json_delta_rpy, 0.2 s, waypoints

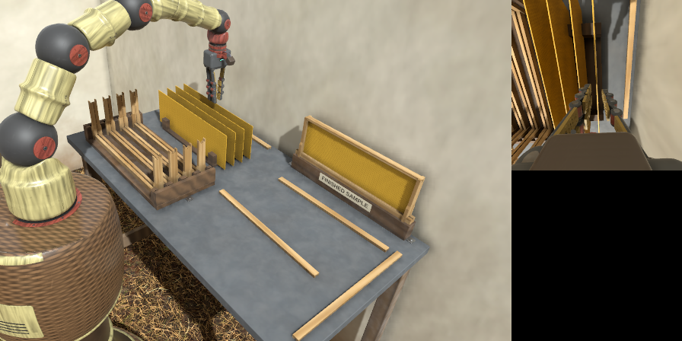R 743 -263 184, 0 0 -100, 80 -60 0, 22. Base. Camera -699 -638 895, 81 11 -58, 19 -98 8

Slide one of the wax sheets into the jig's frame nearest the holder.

{"arm": {"position": {"x": 1.3, "y": -0.3, "z": -29.4}, "rotation": {"roll": 0.0, "pitch": -0.1, "yaw": 0.0}}, "base": {"forward": 0.1, "left": 0.1, "turn_left": 0.0}}
